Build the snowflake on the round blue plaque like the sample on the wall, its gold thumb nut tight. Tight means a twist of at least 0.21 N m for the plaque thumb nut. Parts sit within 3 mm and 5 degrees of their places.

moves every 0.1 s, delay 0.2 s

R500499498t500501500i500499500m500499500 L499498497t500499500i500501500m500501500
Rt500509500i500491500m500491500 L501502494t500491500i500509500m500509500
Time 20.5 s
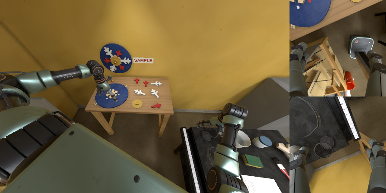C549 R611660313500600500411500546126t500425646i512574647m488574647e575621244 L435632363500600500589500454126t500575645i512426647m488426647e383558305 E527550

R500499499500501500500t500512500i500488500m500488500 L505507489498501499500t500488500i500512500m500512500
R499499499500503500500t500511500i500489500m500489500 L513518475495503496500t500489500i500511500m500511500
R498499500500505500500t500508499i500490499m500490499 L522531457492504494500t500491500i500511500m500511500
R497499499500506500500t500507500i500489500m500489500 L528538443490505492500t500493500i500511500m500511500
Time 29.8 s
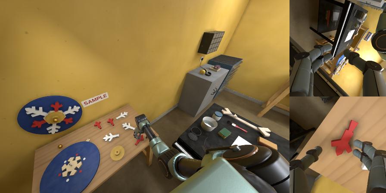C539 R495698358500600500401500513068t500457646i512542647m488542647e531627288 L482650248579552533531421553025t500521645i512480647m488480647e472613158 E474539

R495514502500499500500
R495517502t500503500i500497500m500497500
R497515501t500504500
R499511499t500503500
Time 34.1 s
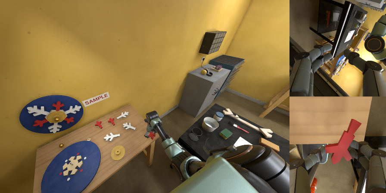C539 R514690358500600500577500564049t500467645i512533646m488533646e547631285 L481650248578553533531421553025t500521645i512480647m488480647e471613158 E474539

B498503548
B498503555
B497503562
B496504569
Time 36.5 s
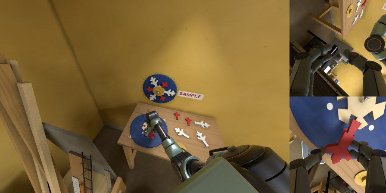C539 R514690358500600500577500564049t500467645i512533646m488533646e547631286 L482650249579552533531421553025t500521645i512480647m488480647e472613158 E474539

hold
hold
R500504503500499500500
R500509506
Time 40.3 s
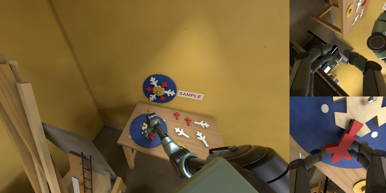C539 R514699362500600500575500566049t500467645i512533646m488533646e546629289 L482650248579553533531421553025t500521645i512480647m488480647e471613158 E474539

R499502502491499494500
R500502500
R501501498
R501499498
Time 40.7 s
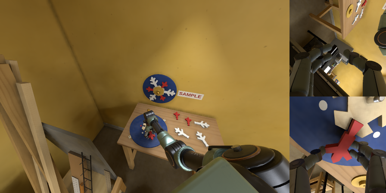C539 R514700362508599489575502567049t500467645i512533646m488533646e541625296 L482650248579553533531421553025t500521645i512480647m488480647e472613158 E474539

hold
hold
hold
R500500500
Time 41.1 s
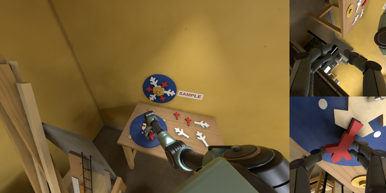C538 R514700362508599489575502567049t500467645i512533646m488533646e540625297 L482650248578553533531421553025t500521645i512480647m488480647e471613158 E474539

R501501499
R501502498
R501503498
R500504499
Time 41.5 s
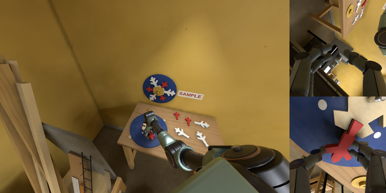C539 R514701362508599489575502567049t500467645i512533646m488533646e541625297 L482650248579553533531421553025t500521645i512480647m488480647e472613158 E474539

R500504500
R500504500
R500504500
R500504500
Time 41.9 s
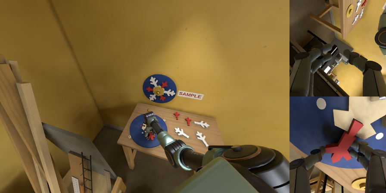C539 R514703362508599489575502567049t500467645i512533646m488533646e540625297 L482650248579553533531421553025t500521645i512480647m488480647e471613158 E474539

R500503500
R500499499
hold
hold
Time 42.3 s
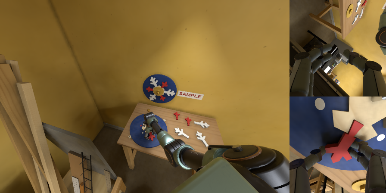C538 R514704362508599489575501567048t500467645i512532646m488532646e540624299 L482650249579552533531421553025t500521645i512480647m488480647e471613159 E474539

hold
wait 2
Rt500514497i500489498m500489498
Rt500506499i500495499m500495499
R500498499t500499500i500501500m500501500
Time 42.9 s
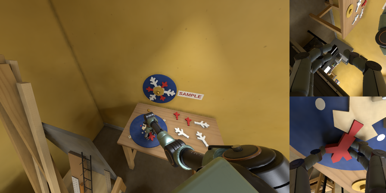C539 R514704362508599489575502567049t500467645i512533646m488533646e540624298 L482650248579553533531421553025t500521645i512480647m488480647e471613158 E474539

R500497499t500498500i500502500m500502500
R500493498t500497500i500503500m500503500
R502489498t500500499i500501500m500501500
R508484499500501500500t500498500i500503500m500503500
R517482500500503500500t500489500i500511500m500511500
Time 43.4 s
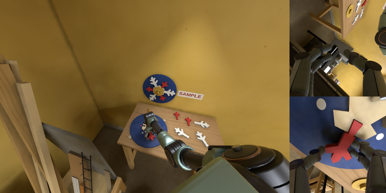C539 R514703362508599489575502567053t500464645i512535646m488535647e540625297 L482650248579553533531421553025t500521645i512480647m488480647e471613158 E474539

R534487502500505500500t500488501i500511500m500512500
R550494504500507500500i500509500
R563498504501509500500
R565499504502510501500
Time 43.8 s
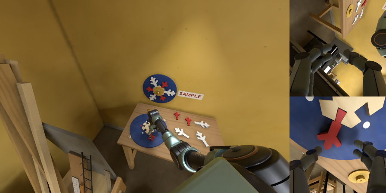C539 R525697363507599489578501563072t500455645i512544647m488544647e547626296 L482650248579552533531421553025t500521645i512480647m488480647e472613158 E474539

R568499504503511502500
R568498504504511502500
R568498503505510502500
R564499503505510502500
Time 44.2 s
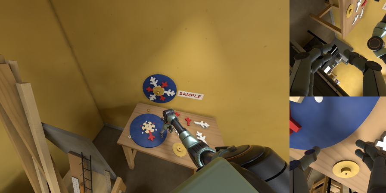C539 R552696365504600491587501550077t500452646i512546646m488547646e568625295 L482650248579553533531421553025t500521645i512480647m488480647e471613158 E474539

R560500503504509501500
R552500503504508501500
R534500502503505501500
R518500500502503500500
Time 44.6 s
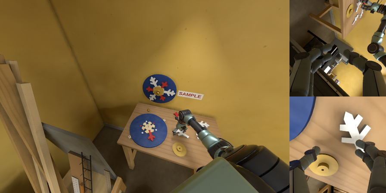C539 R579697367501600497593501538077t500452646i512546646m488547646e589618293 L481650248578553533531421553025t500521645i512480647m488480647e471613158 E474539

R506500499
hold
hold
hold
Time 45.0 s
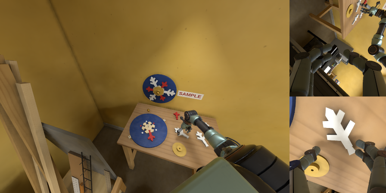C539 R586697367500600500594500534077t500452646i512546646m488547646e595615292 L481650248578553533531421553025t500521645i512480647m488480647e471613158 E474539

hold
hold
R498499499
hold
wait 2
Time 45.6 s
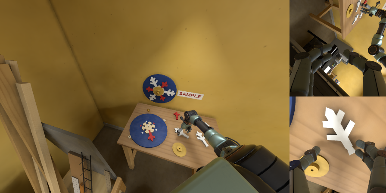C539 R586697367500600500594500534077t500452646i512546646m488547646e595615292 L481650248578553533531421553025t500521645i512480647m488480647e471613158 E474539

R499502504
R499507508
R499515508
R499520507t500503500i500497500m500497500
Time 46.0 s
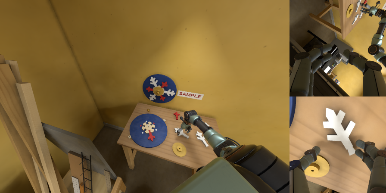C539 R586697367500600500594500534077t500452646i512546646m488547646e594615293 L482650248578553533531421553025t500521645i512480647m488480647e471613158 E474539

R498520503t500505500
R499515501t500503500i500497500m500497500
R500507499t500510500i500490500m500490500
Rt500511500i500488500m500488500
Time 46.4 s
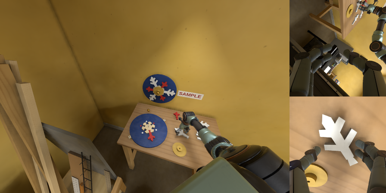C539 R586706371500600499594500534074t500454646i512545646m488545646e586617297 L482650248578553533531421553025t500521645i512480647m488480647e471613158 E474539

Rt500501500i500498500m500498500
Rt500506499i500495500m500496500
Rt500512498i500492499m500492499
R499498499t500516497i500489499m500489499
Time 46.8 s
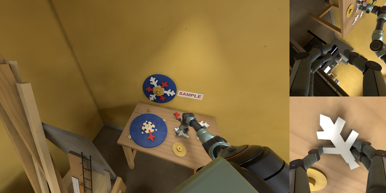C539 R586708371500600500594500534062t500460646i512539647m488539647e585617298 L482650248578553533531421553025t500521645i512480647m488480647e471613158 E474539

R499492499i500488498
R498483499501499500500t500516497i500485498m500486498
R490473499501495500500
R478467497500490500500i500486498
R459467497500482500500
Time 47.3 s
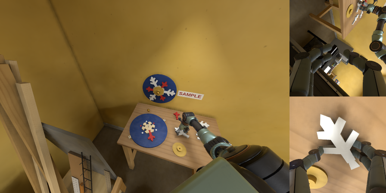C539 R585704371500600500594500534058t500462645i512538647m488538647e587617296 L482650248578553533531421553025t500521645i512480647m488480647e471613158 E474539

R444472496499475500500
R434482496499470500500
R430491496500468500500
R430497496500468500500
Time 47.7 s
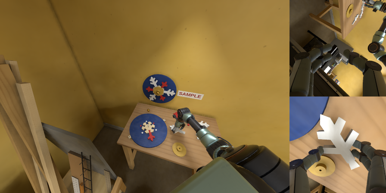C539 R570692370500600500583500556058t500462645i512538647m488538647e587619294 L481650249578553533531421553025t500521645i512480647m488480647e471613158 E474539

R431499496500468500500
R431499496500468500500
R433499496500469500500
R431499496500469500500
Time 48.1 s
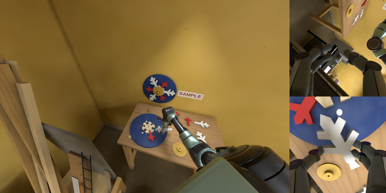C539 R544690369500600500552500585058t500462645i512538647m488538647e566626294 L482650248578553533531421553025t500521645i512480647m488480647e471613158 E474539

R431499495500468500500
R437501496500470500500
R445504496500474501500
R463512497500483501500
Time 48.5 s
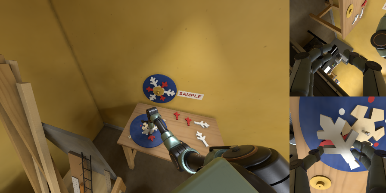C539 R511690367500600500503500600058t500462645i512538647m488538647e543627295 L482650248578553533531421553025t500521645i512480647m488480647e471613158 E474539

R481519498501491500500
R493520499501496500500
R499516499
R501508500
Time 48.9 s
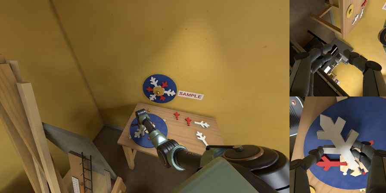C539 R494695367500600500475500597058t500462645i512538647m488538647e530622297 L482650248579552533531421553025t500521645i512480647m488480647e472613158 E474539

R501503499
hold
hold
hold
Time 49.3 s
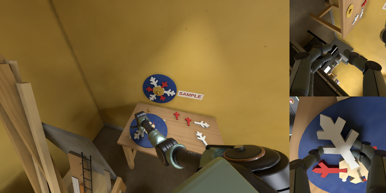C539 R493700367500600501474500597058t500462645i512538647m488538647e529621298 L482650248579553533531421553025t500521645i512480647m488480647e472613158 E474539

hold
R502499499
R503499499
hold
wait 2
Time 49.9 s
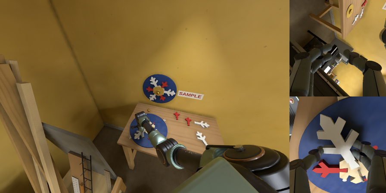C539 R494700366500600501474500597058t500462645i512538647m488538647e530622298 L482650248579553533531421553025t500521645i512480647m488480647e472613158 E474539

hold
R499500500500501500500
R499502500
R499503499
R500504498
R500504499
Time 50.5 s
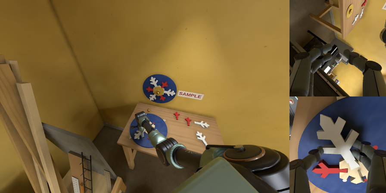C539 R494701367500600500475500597058t500462645i512538647m488538647e529621298 L482650248579553533531421553025t500521645i512480647m488480647e472613158 E474539

R501504499
R501504499
R502504500
R502504500
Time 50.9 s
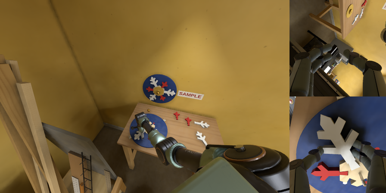C539 R494703367500600501475500597058t500462645i512538647m488538646e529621299 L482650248579552533531421553025t500521645i512480647m488480647e472613158 E474539

R502503500
hold
hold
R501499499
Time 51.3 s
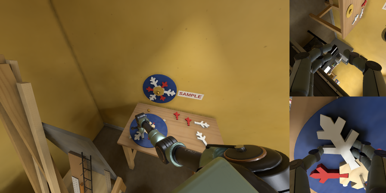C539 R494705367500600500475500597058t500462645i512538646m488538647e529620300 L482650248579552533531421553025t500521645i512480647m488480647e472613158 E474539

hold
hold
hold
hold
hold
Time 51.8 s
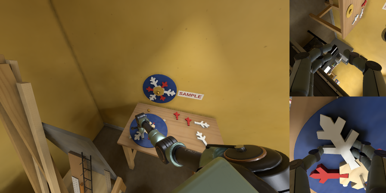C539 R494705367500600500475500597058t500462645i512538646m488538647e529620300 L482650248579552533531421553025t500521645i512480647m488480647e472613158 E474539

Rt500510499i500492499m500492499
Rt500502500i500499500m500499500
R501498499t500499500i500501500m500501500
R501497499t500498500i500502500m500502500
R501492499t500497500i500503500m500503500
R503485499500501500500t500499500i500501500m500501500
R511477499500505500500t500492500i500507500m500507500
R523471498500511500500m500506500
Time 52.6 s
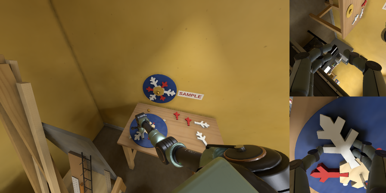C539 R494703367500600500475500597063t500460646i512540647m488541647e529621299 L482650248579552533531421553025t500521645i512480647m488480647e472613158 E474539

R541473496500519501500
R557479495500525501500
R565488495499529500500
R566496496499530500500
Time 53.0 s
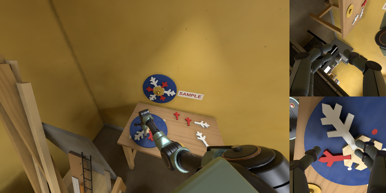C539 R504693366500600501491499600076t500453646i512546647m488546647e538626294 L482650248579552533531421553025t500521645i512480647m488480647e472613158 E474539

R567500496500530500500
R568500495500531500500
R566499495500530500500
R568499495500531500500
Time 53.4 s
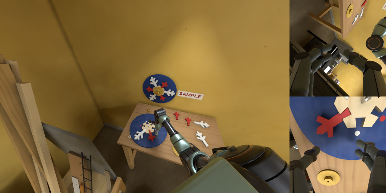C539 R532690364500600500534500594077t500452646i512547647m488547647e561629290 L482650248579553533531421553025t500521645i512480647m488480647e471613158 E474539

R567499495500531500500
R567499495500531500500
R568499495500531500500
R568499495500531500500
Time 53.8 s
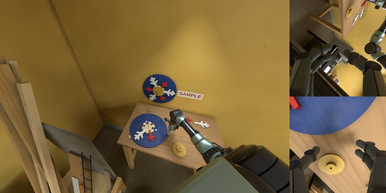C539 R560690363500600500572500570077t500452646i512547647m488547647e586622288 L482650248579553533531421553025t500521645i512480647m488480647e471613158 E474539

R566499495500531500500
R567499494500531500500
R566499495500531500500
R563501495500529500500
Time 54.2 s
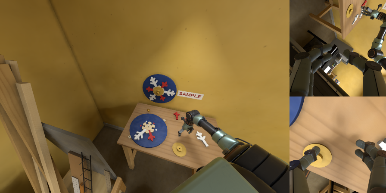C539 R589690361500600500595500531077t500452646i512547647m488547647e606608287 L481650248578553533531421553025t500521645i512480647m488480647e471613158 E474539

R559507496500527499500
R550513496500523499500
R533515497500516500500
R518513498500509500500
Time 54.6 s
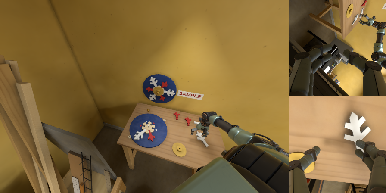C539 R617692359500600500599500487077t500452646i512547647m488547647e613599288 L481650249578553533531421553025t500521645i512480647m488480647e471613158 E474539

R506507499
hold
hold
hold
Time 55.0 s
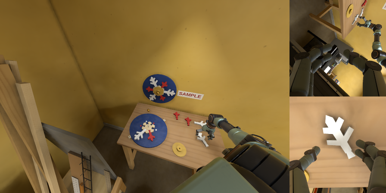C539 R627697358499600500596501471077t500452646i512547647m488547647e610601290 L481650248578553533531421553025t500521645i512480647m488480647e470613158 E474539

hold
hold
R498499500
hold
hold
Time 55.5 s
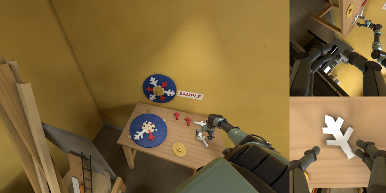C539 R627697358499600500596500472077t500452646i512547647m488547647e610601290 L481650248578553533531421553025t500521645i512480647m488480647e471613158 E474539

hold
R500504499
R500510499
R500516499
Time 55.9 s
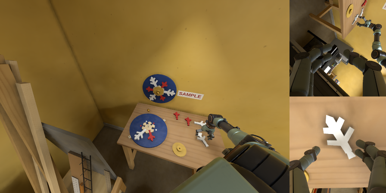C539 R626697359500600500596500472077t500452646i512547647m488547647e610602290 L481650248578553533531421553025t500521645i512480647m488480647e471613158 E474539

R500519500t500503500i500497500m500497500
R499517500t500505500
R499513499t500503500i500497500
Rt500510500i500490500m500490500
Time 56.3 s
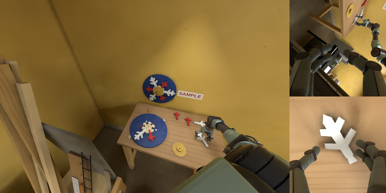C539 R627704359499600500596501472077t500452646i512547647m488546647e604606294 L481650248578553533531421553025t500521645i512480647m488480647e471613158 E474539

R499501499t500511500i500488500m500488500
Rt500501500i500498500m500498500
Rt500506499i500495500m500495500
Rt500513498i500491499m500491499
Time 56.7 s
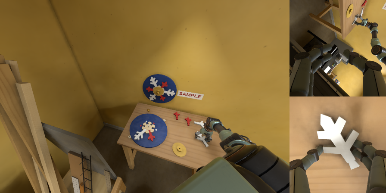C539 R627708359500600500596500472061t500461646i512539647m488539647e601607296 L481650248578553533531421553025t500521645i512480647m488480647e471613158 E474539

R500498499t500517497i500488498m500488498
R500493499t500514497
R499485500501499500500t500516497i500486498m500486498
R495477501501493499500
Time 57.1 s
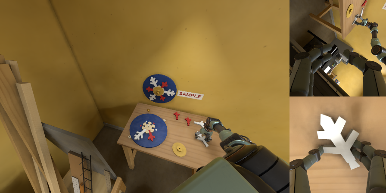C539 R627707358500600500596500472059t500462645i512538646m488538647e601607296 L481650248578553533531421553025t500521645i512480647m488480647e471613158 E474539

R489473501500486500500
R478477503499473500500
R468484506500460500500
R462492509500452500500
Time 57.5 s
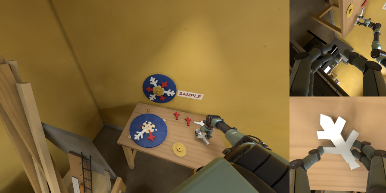C539 R624698359500600500599500486058t500462645i512538646m488538646e608604291 L481650248578553533531421553025t500521645i512480647m488480647e470613158 E474539

R460497510500449500500
R460499510500448500500
R461499509500448500500
R460498509500448500500
